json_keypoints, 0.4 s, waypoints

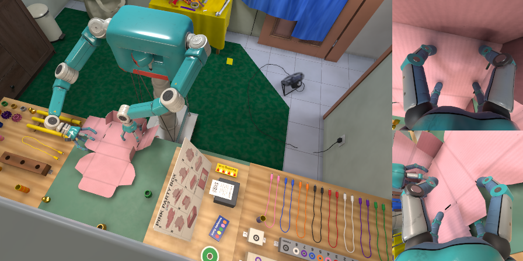R 545 -233 64, 1 79 -62, -3 -62 -79, 93, tips 0 -53 124, 53 0 123, 0 54 123, -53 0 123. L 424 -37 17, 9 -1 -100, -81 58 -8, 99, tips 0 56 123, 56 0 123, 0 -57 123, -56 0 123. Base. Camera 933 481 1253, -45 -11 -88, -25 97 1
{"right": {"points": [543.6, -327.7, 138.0, 546.7, -198.4, 108.7, 543.6, -267.9, 19.7], "thumb": [0.0, -52.8, 123.5], "index": [52.5, 0.0, 123.3], "middle": [0.0, 53.5, 123.1], "ring": [-52.6, 0.0, 123.2]}, "left": {"points": [413.3, -35.2, 136.4, 375.7, -1.9, 12.2, 472.0, -71.3, 21.5], "thumb": [0.0, 55.9, 123.1], "index": [55.8, 0.0, 123.2], "middle": [0.0, -56.6, 122.9], "ring": [-55.8, 0.0, 122.8]}, "base": [0.0, 0.0, 0.000]}

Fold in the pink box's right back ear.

{"right": {"points": [546.0, -302.0, 166.8, 549.1, -172.9, 137.3, 546.0, -241.9, 48.7], "thumb": [0.0, -52.7, 123.5], "index": [53.1, 0.0, 123.2], "middle": [0.0, 52.1, 123.0], "ring": [-53.0, 0.0, 123.2]}, "left": {"points": [422.1, -35.1, 123.4, 373.2, -0.4, 3.5, 470.3, -70.2, 3.4], "thumb": [0.0, 56.4, 122.9], "index": [58.8, 0.0, 124.1], "middle": [0.0, -56.6, 122.7], "ring": [-51.3, 0.0, 123.0]}, "base": [-0.2, 0.0, 0.000]}
